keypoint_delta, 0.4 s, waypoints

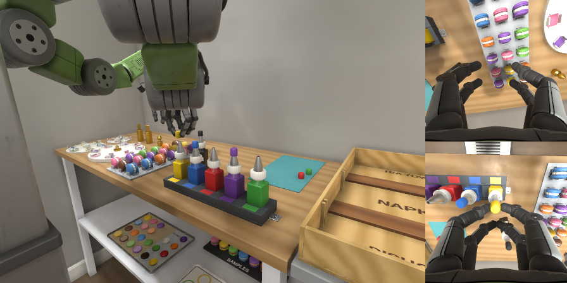R -100 136 671, 0 100 0, -79 0 61, 14, tips 18 -16 146, 18 14 146, -18 6 147, -18 -6 147. L -206 124 883, 0 100 0, -58 0 81, 52, tips 19 34 146, 18 -34 146, -18 -34 146, -18 34 146. Base. Camera 1170, -1 25 97, 100 4 0

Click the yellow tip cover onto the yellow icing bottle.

R502500500488499509511499492t500506498i499492498m500491496r500509496 L500500500498500504503500497t500501500i500500500m500500500r500501500 B500500500
